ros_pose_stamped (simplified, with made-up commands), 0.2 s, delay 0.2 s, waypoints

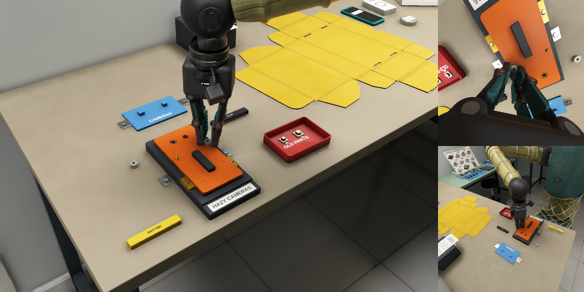R 760 39 49, 0 0 -100, 62 79 0, 13. Base. Camera 205 328 536, 67 -37 -64, -48 -88 1
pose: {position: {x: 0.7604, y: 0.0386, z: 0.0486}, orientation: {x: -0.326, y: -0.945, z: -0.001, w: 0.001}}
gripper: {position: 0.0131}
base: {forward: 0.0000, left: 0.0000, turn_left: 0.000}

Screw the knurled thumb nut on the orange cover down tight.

pose: {position: {x: 0.7485, y: 0.0329, z: 0.0483}, orientation: {x: -0.681, y: -0.732, z: 0.002, w: 0.002}}
gripper: {position: 0.0089}
base: {forward: -0.0002, left: 0.0000, turn_left: 0.001}
